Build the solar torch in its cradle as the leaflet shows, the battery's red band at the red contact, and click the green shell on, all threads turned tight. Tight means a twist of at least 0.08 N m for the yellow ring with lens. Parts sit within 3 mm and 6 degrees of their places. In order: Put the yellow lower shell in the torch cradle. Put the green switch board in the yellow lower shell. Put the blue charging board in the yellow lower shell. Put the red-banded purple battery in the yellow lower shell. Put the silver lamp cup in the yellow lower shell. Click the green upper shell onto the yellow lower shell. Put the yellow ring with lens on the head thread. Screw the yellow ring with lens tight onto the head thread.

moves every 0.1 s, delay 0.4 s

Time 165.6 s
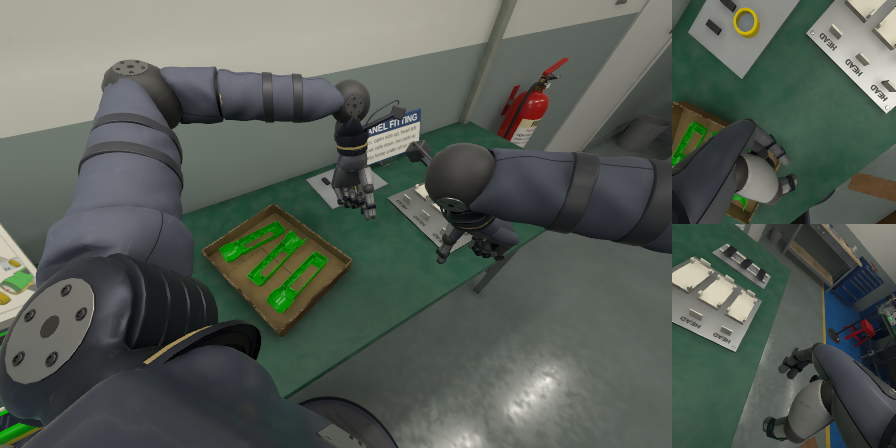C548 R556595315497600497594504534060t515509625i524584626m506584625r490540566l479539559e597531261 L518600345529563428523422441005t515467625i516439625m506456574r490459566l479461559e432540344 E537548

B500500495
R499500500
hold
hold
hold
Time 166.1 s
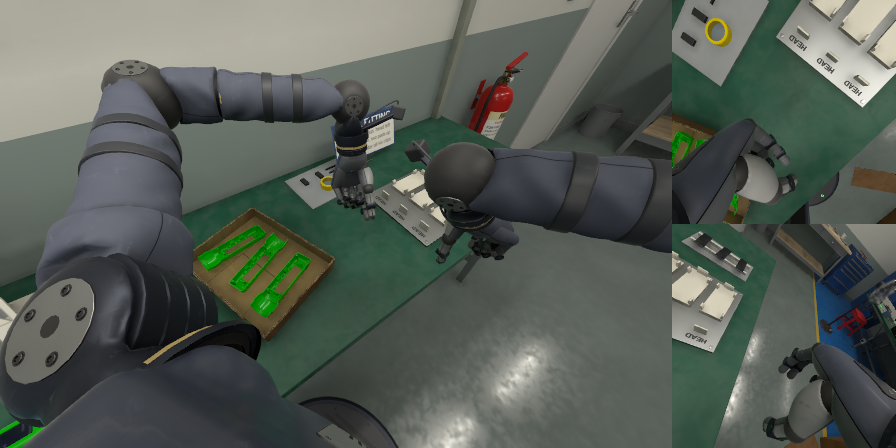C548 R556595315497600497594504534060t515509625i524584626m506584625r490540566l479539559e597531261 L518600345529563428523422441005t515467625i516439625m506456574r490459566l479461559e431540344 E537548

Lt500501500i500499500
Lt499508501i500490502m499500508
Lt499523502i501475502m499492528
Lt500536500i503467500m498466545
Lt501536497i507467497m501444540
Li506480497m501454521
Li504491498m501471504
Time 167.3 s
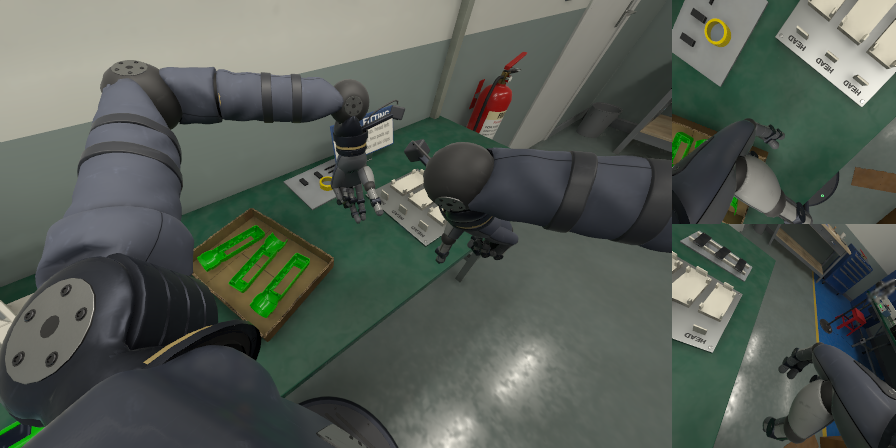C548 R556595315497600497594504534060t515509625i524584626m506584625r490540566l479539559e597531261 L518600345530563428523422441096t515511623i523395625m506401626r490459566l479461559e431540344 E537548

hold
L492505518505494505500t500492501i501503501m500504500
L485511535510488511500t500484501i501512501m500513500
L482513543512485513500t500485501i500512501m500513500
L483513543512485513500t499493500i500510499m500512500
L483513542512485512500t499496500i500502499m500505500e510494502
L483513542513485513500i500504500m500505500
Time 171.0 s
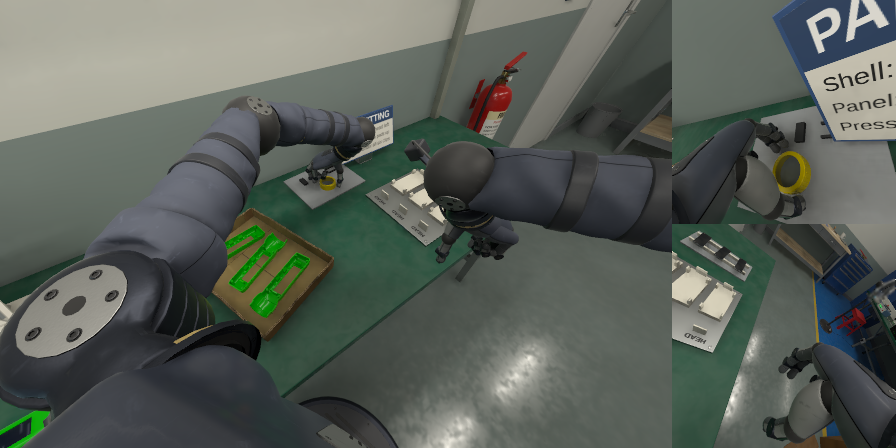C548 R556594315497600497594504534060t515509625i524584626m506584625r490540566l479539559e597531261 L493632412500600500594500465066t515494624i524413625m506412625r490459566l479461560e465554350 E537548

hold
hold
L499499500
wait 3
Lt500495500i500505500m500505500
hold
Lt500495500i500505500m500505500
Lt500496500i500505500m500505500
Lt500496500i500505500m500505500
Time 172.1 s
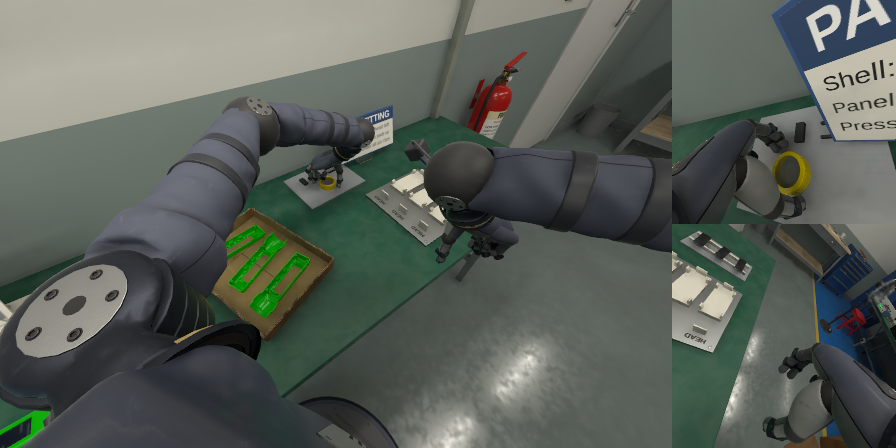C548 R556594315497600497594504534060t515509625i524584626m506584625r490540566l479539559e597531261 L493632413500600500594500465066t515493624i524413625m506413625r490459566l479461560e465554350 E537548

Lt500496500i500505500m500505500
Lt500501500i500501500m500505500
Lt500498500m500501500
Lt501492499i500503499m500502499r500500498l500500498
Lt501486499i499505500m500503499r500500497l501500497
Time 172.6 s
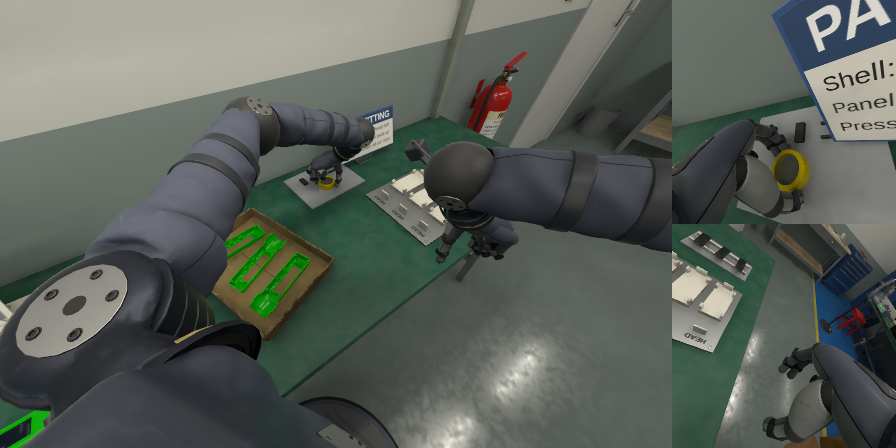C548 R556594315497600497594504534060t515509625i524584626m506584625r490540566l479539559e597531261 L493632413500600500594500465051t515487624i524421625m506421625r490459566l479461560e465554350 E537548

Lt501486499i499506500m500505499r500500497
Li499508500m500507499r500500497l501499497
Lt500487498i500509499r500500497
Lr500500497l500500498
Lr500500497l500500498
Le498503501
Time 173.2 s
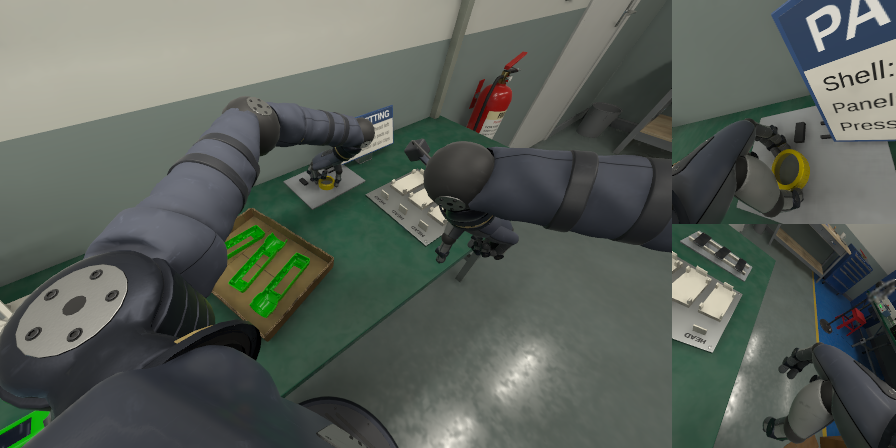C548 R556594315497600497594504534060t515509625i524584626m506584625r490540566l479539559e597531261 L493632413500600500594500465048t515485625i523422626m506422625r490460563l479461557e465554350 E537548

Re500499500 Li499507499r500499497l500499498e493511500
Le491517500
Le491518499
Lr499499498l500499498e493518499
Le494518498
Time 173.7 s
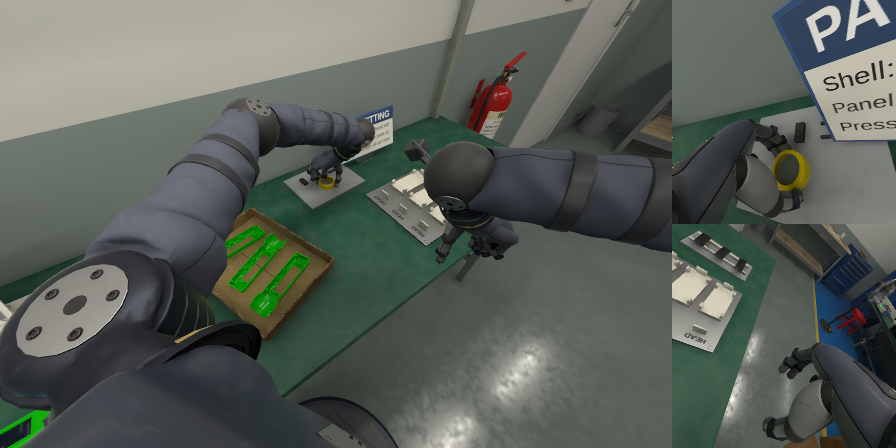C548 R556594315497600497594504534060t515509625i524584626m506584625r490540566l479539559e597531261 L493632413500600500594500465048t515486624i524423626m507423625r490460559l479460554e465554350 E537548

Le496518498
Le496518497
Le497519497
Le498519496
Le500518496
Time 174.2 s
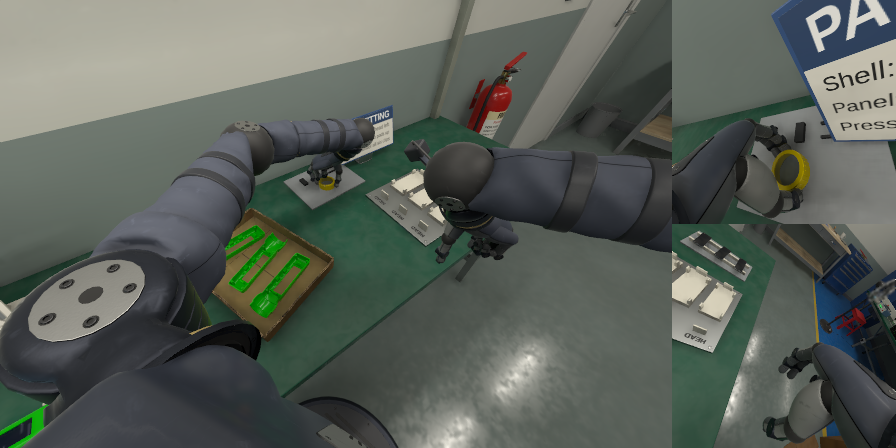C548 R556595315497600497594504534060t515509625i524584626m506584625r490540566l479539559e597531261 L493632413500600500594500465048t515486624i524423626m507423625r490458556l478458551e461564349 E537548

Le501518495
Le502518495
Le504518495
Le504518494
Le505517494
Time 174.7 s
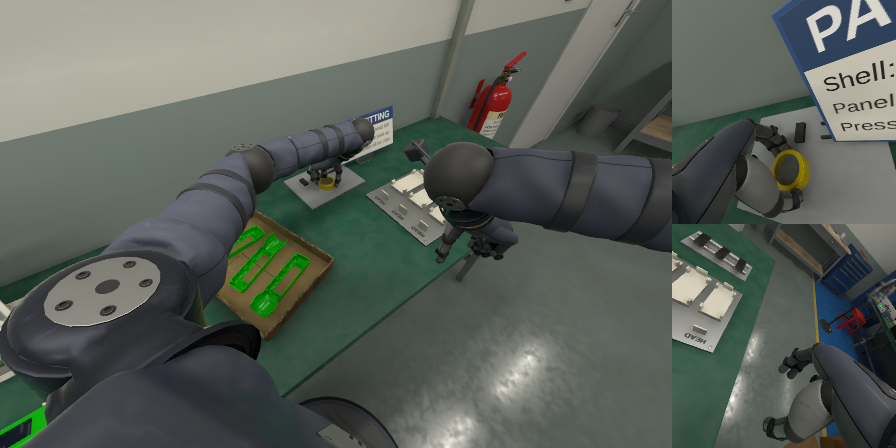C548 R556595315497600497594504534060t515509625i524584626m506584625r490540566l479539559e597531261 L493632413500600500594500465048t515486624i524423626m507423625r490458556l478458551e460574348 E537548

Le507517493
Le508517492
Le509516492
Le510515492
Le511514492
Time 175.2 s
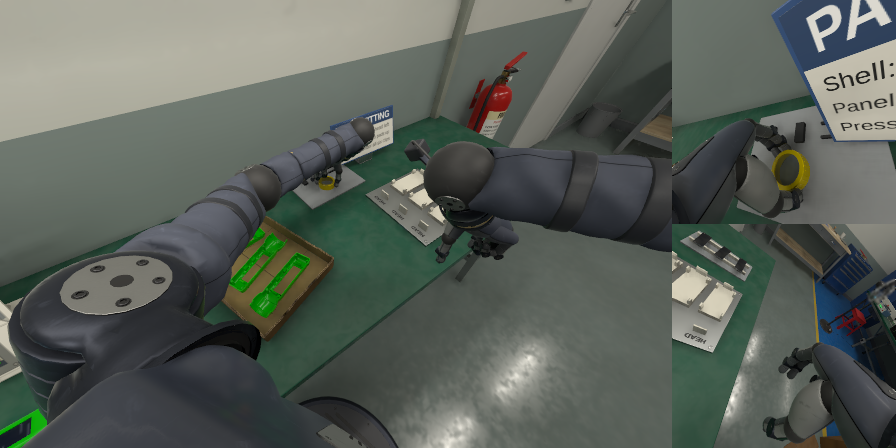C548 R556594315497600497594504534060t515509625i524584626m506584625r490540566l479539559e597531261 L493632413500600500594500465048t515486624i524423626m507423625r490458556l478458551e462583345 E537548

Le512513492
Lt502486498r500499500e513513491
Le515512491
Le516511491
Le516509491
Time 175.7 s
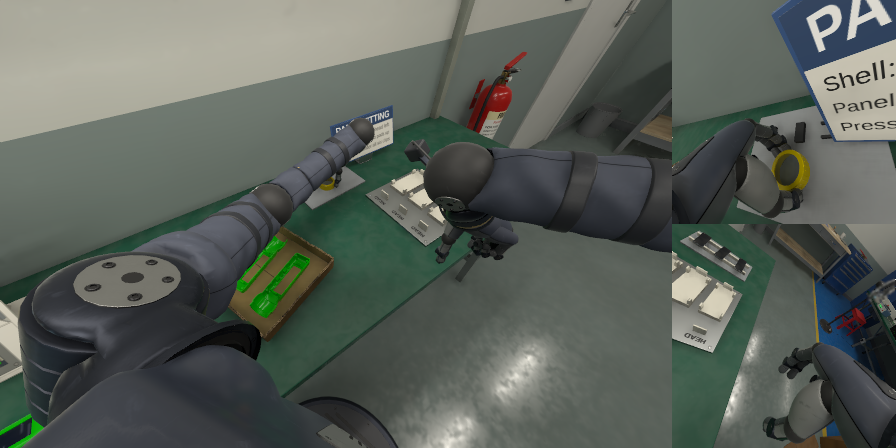C548 R556595315497600497594504534060t515509625i524584626m506584625r490540566l479539559e597531261 L493632413500600500594500465048t515486624i524423626m507423625r490458556l478458551e467591341 E537548

Le517508491
L500497500e516506492
L500488499e510501497
L499478497
L493473487e497507496
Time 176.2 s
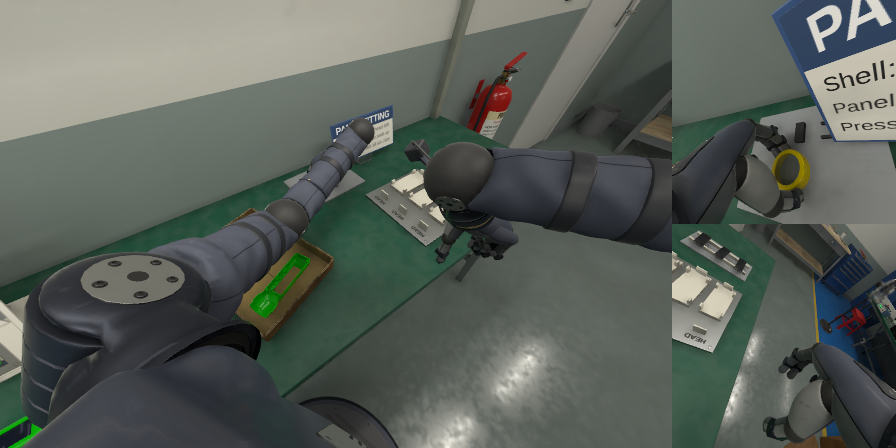C548 R556595315497600497594504534060t515509625i524584626m506584625r490540566l479539559e597531261 L493632413500600500594500465048t516486624i524422626m507423625r490457556l478458551e474597336 E537548

L488473478e512518483
L484473469e531523470
L480473462500500500500e538521465
L477473458e535515467
L476473457e530509472
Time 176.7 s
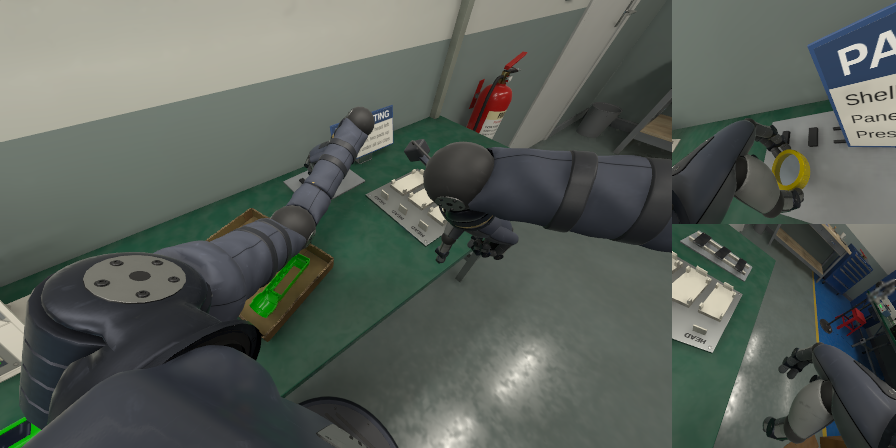C548 R556595315497600497594504534060t515509625i524584626m506584625r490540566l479539559e597531261 L491623409500600500594500465048t516485624i524422626m507423625r490457556l478458551e478600333 E537548

L476473457499499501500e526504478
L477473457t500486498e522501482
L478472458e520497485
L478471458e518494489
L478471458e516493493
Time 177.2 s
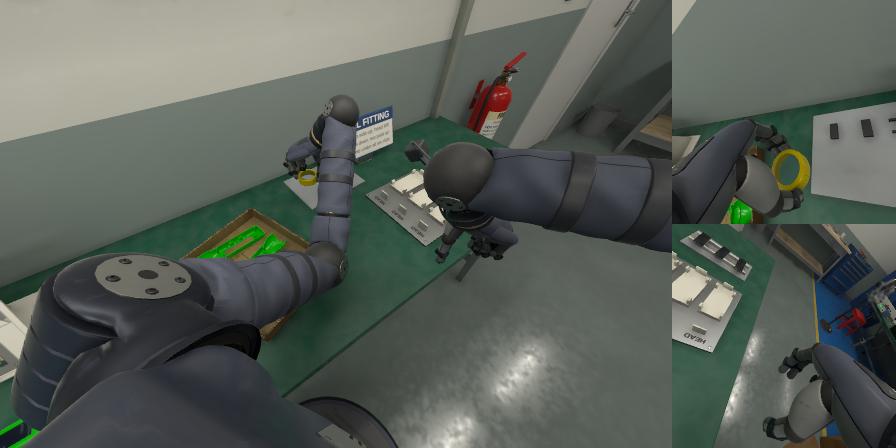C548 R556595315497600497594504534060t515509625i524584626m506584625r490540566l479539559e597531262 L480608389501600501594499465048t516485624i524422626m507423625r490457556l478458551e495609318 E537548

L478471459e514491497
L478471459e512488500
L478471459e511485504
L478471459e509483509
L477471459e506480515
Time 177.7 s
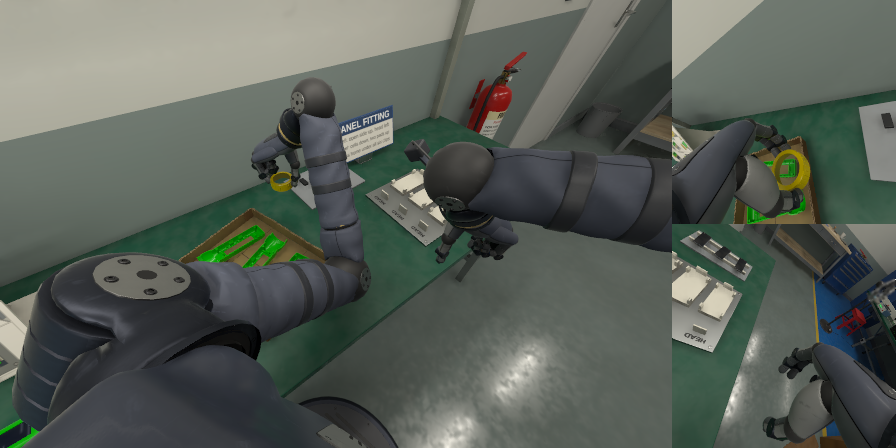C548 R556595315497600497594504534060t515509625i524584626m506584625r490540566l479539559e597531262 L467593366501600501594500465048t515485624i524422626m507423625r490457556l478458551e505607310 E537548

L483478469e502483514
L492490486
L499497498
hold
hold
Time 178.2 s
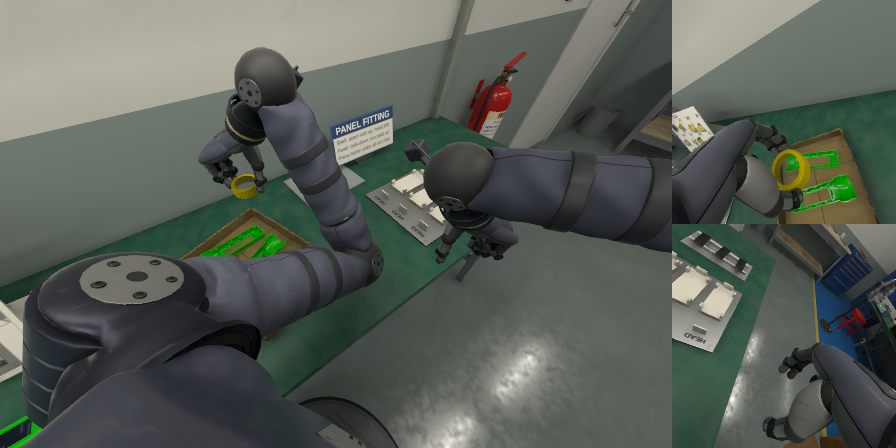C548 R556595315497600497594504534060t515509625i524584626m506584625r490540566l479539559e597531262 L455578344501600501594499465048t515485624i524422626m507423625r490457556l478458551e510599313 E537548

hold
hold
L499499501
hold
L500499500
hold
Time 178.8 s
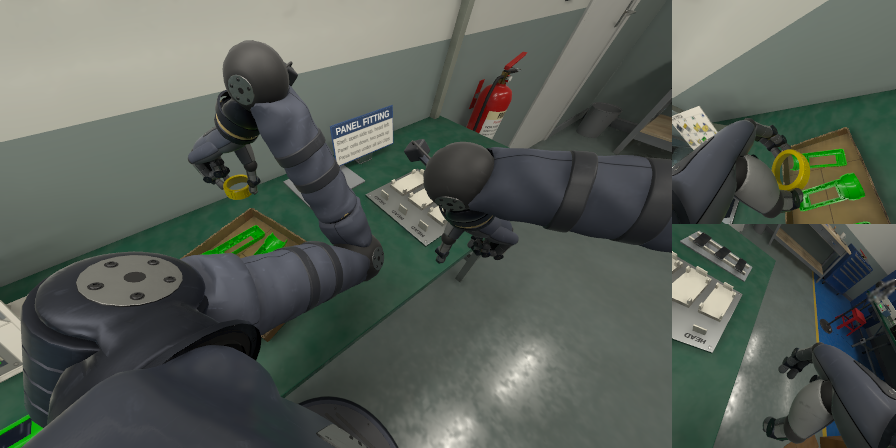C548 R556595315497600497594504534060t515509625i524584626m506584625r490540566l479539559e597531261 L454577342500600500594500465048t515485624i524422626m507423625r490457556l478458551e510597315 E537548

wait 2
B500500503
B500500509
B500500517
L499500500 B500500524
L498500500 B500500530
R499500500 B500500536
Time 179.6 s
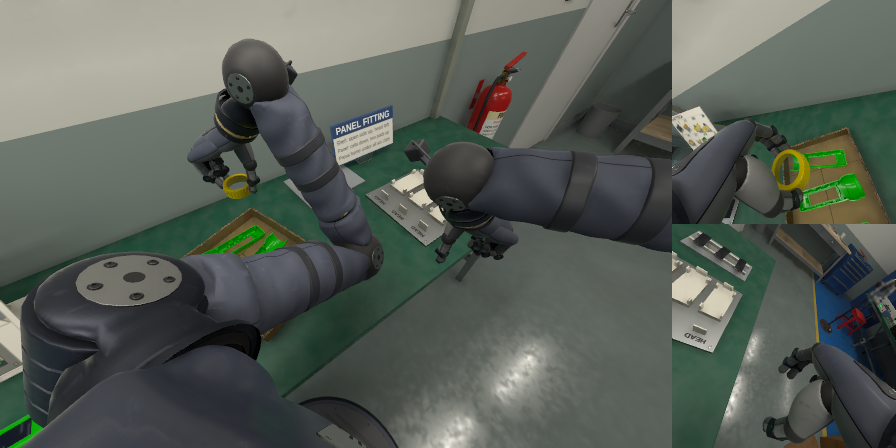C548 R556595315497600497594504534060t515509625i524584626m506584625r490540566l479539559e597531261 L454577343500600500594500465048t515485624i524422626m507423625r490457556l478458551e510597315 E537548

B500500541
R499500500 B500500547
L499500500 B500500552
B500500558
B500500562
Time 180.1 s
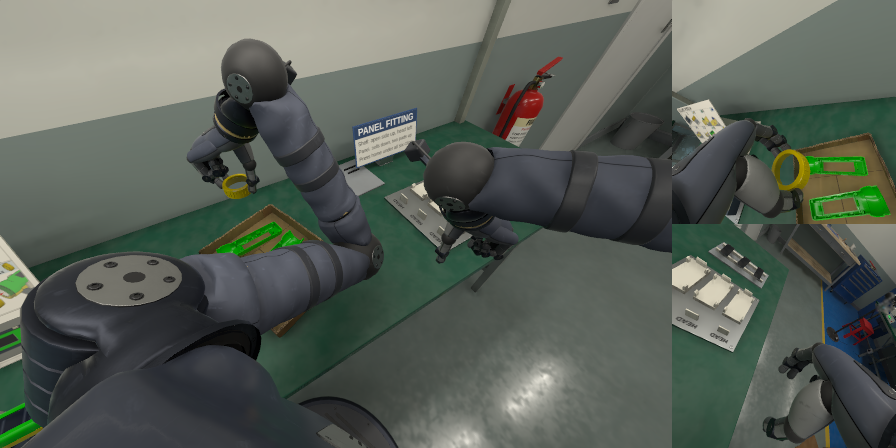C548 R556595315497600497594504534060t515509625i524584626m506584625r490540566l479539559e597531261 L454577343500600500594500465048t515485624i524422626m507423625r490457556l478458551e510597316 E537548

B500500567
R499499500 L499500499 B500500571
B500500574
B500500577
R500500500 B500500580
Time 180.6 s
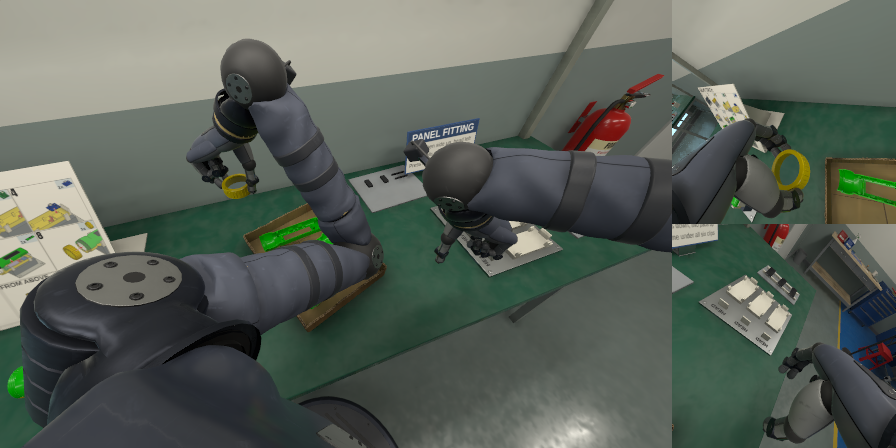C548 R556595315497600497594504534060t515509625i524584626m506584625r490540566l479539559e597531262 L454577343500600500594500465048t515485624i524422626m507423625r490457556l478458551e510597316 E537548

B500500582
B500500584
B500500585
R499500500 B500500586
B500500586
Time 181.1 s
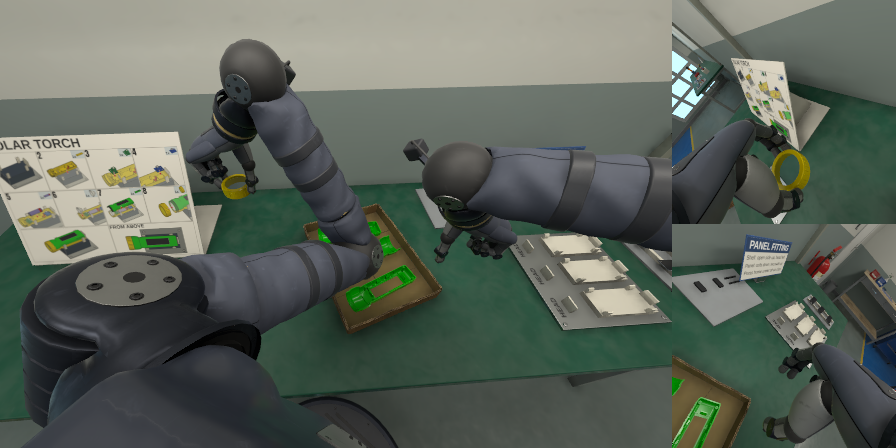C548 R555594316497600497594504534060t515509625i524584626m506584625r490540566l479539559e596531262 L454577342500600500594500465048t515485624i524422626m507423625r490457556l478458551e510597316 E537548

B500500586
B500500585
B500500584
B500500582
B500500580
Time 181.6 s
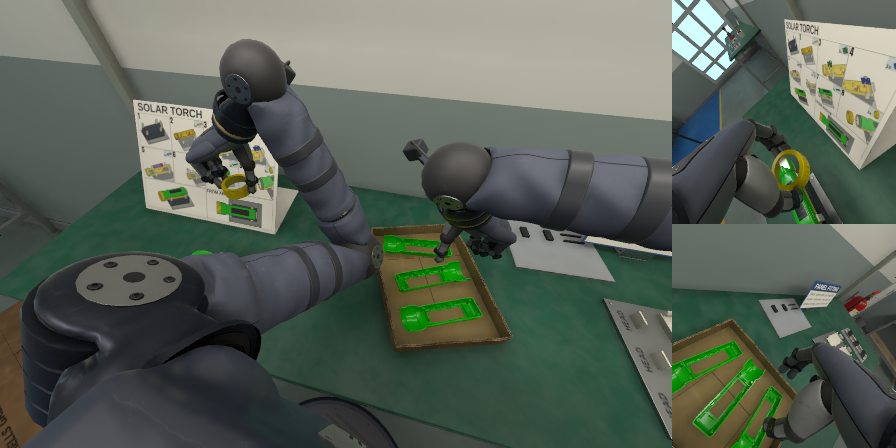C548 R555595316497600497594504534060t515509625i524584626m506584625r490540566l479539559e596531262 L454577342500600500594500465048t515485624i524422626m507423625r490457556l478458551e510597316 E537548

B500500577
B500500573
B500500569
B500500565
R501500499 B500500561
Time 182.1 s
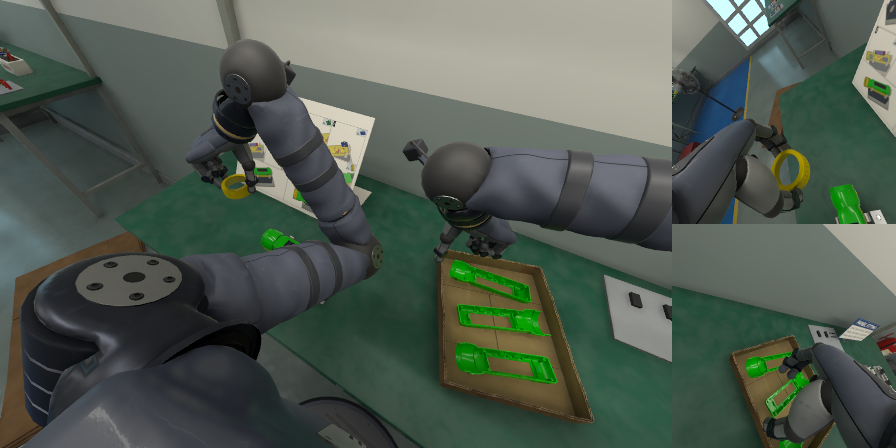C548 R555595316497600497594504534060t515509625i524584626m506584625r490540566l479539559e596531262 L454577342500600500594500465048t515485624i524422626m507423625r490457556l478458551e510597316 E537548

B500500556
B500500551
L501499500 B500500545
B500500540
B500500534
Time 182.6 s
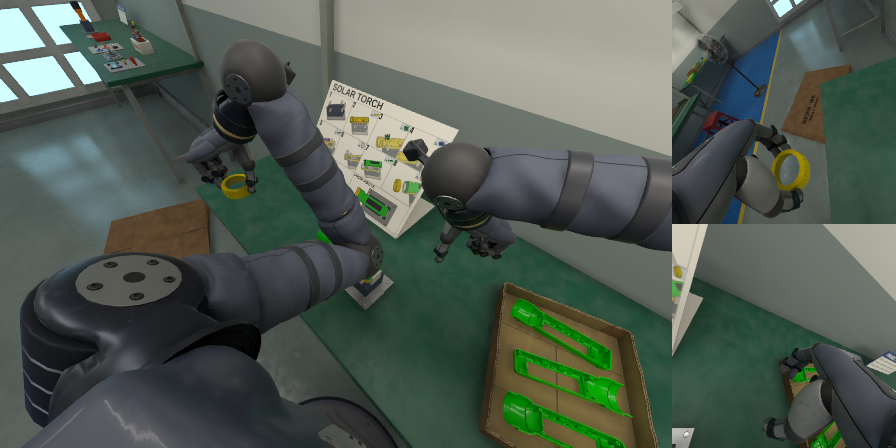C548 R555595316497600497594504534060t515509625i524584626m506584625r490540566l479539559e596531262 L454577342500600500594500465048t515485624i524422626m507423625r490457556l478458551e510597316 E537548

R501499499 B500500527
L501500500 B500500520
B500500514
R501500499 B500500508
hold
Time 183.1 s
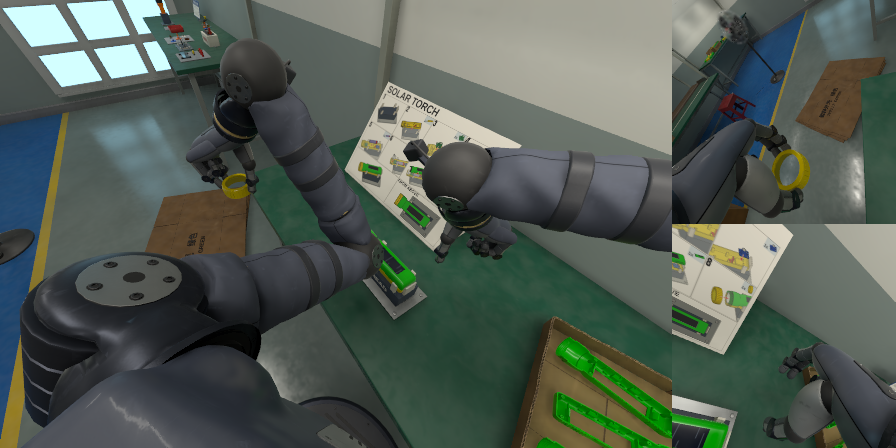C548 R556595316497600497594503534060t515509625i524584626m506584625r490540566l479539559e597531262 L454577342500600500594500465048t515485624i524422626m507423625r490457556l478458551e510597316 E537548

hold
hold
L510495519501509503500e498503500
L520491538503518507500e494506501
L525490545504521508500e490507504
